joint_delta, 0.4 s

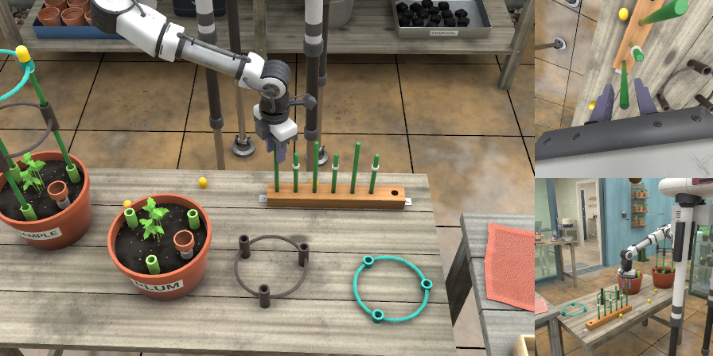R joints 40 93 -113 129 77 -71 136, 565 134 181, 0 0 -100, 70 71 0, 32. Torso joints 668. Base. Camera 1510 331 1218, -63 -15 -76, -20 98 -3

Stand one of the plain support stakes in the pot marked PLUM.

R499500501498501500498468
